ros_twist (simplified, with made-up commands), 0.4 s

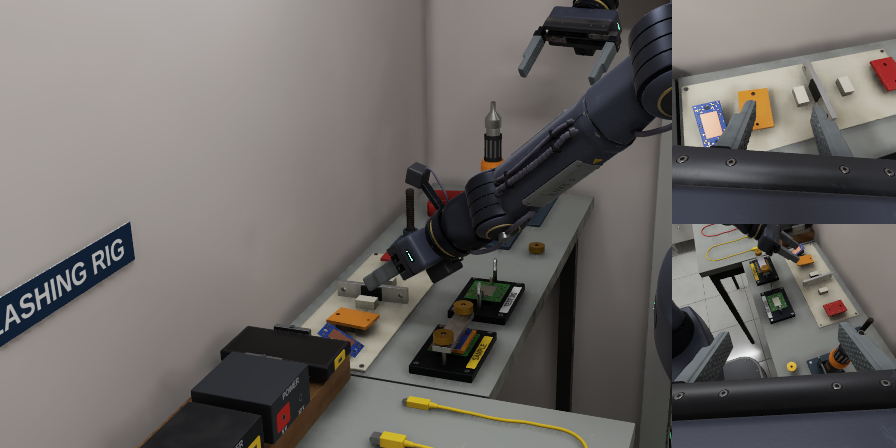R 360 -114 289, 23 78 -59, 96 -27 1, 110. L 513 266 81, 74 -27 -61, -34 -94 0, 56. Camera 69 1428 619, 38 -86 -35, -92 -39 -5

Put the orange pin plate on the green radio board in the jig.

right_twist: {linear: {x: 0.000, y: 0.000, z: 0.000}, angular: {x: 0.00, y: 0.00, z: 0.00}}
right_gripper: {position: 0.110}
left_twist: {linear: {x: 0.041, y: 0.058, z: -0.025}, angular: {x: -0.01, y: -0.02, z: 0.52}}
left_gripper: {position: 0.056}
